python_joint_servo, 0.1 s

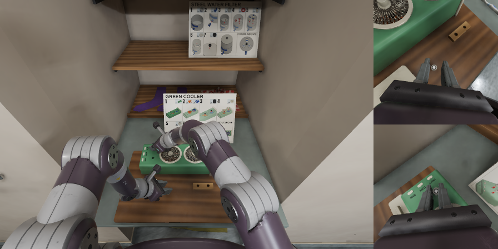R joints -27 54 15 69 85 22 70, 577 171 125, 34 60 -72, 87 -49 0, 17. L joints 3 4 73 97 120 37 6, 382 92 74, 39 -50 -77, -79 -62 0, 30. Torso joints 752. Base. Camera 25 1 813, 72 0 -69, 0 -100 0
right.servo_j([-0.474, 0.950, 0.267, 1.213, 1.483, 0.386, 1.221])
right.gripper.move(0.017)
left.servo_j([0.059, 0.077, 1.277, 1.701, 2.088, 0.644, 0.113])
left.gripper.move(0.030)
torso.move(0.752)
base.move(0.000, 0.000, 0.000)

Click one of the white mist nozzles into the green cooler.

right.servo_j([-0.474, 0.955, 0.288, 1.200, 1.514, 0.386, 1.188])
right.gripper.move(0.000)
